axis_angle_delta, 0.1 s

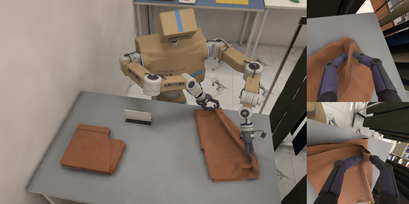R 317 178 49, 11 57 -81, 16 80 58, 0, tips 0 6 142, 0 23 145. L 696 213 83, 73 -9 -68, 46 -67 58, 0, tips 0 -5 143, 0 -22 145. Base. Camera 1170 -342 1177, -66 12 -74, 22 97 -4

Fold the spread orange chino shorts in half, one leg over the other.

right position: -0.2 0.4 -0.9; rotation: 0.82 -0.56 0.11 0.1; gripper: 0.0; thumb: 0.0 1.8 -1.3; index: 0.0 -3.4 -1.7
left position: -0.1 0.5 -1.7; rotation: -0.60 -0.07 0.80 1.3; gripper: 0.0; thumb: 0.0 -0.7 -0.4; index: 0.0 1.5 -0.5
base: 0.0 0.0 0.0
